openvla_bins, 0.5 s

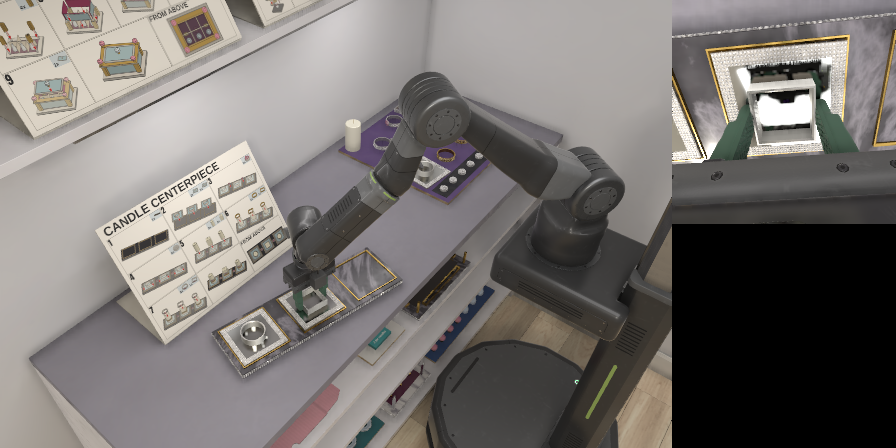R -58 171 1378, 1 73 69, 81 -41 43, 54. Base. Camera 1107, -1 -73 -68

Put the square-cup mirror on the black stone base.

128 130 129 127 127 129 102 128 128 128
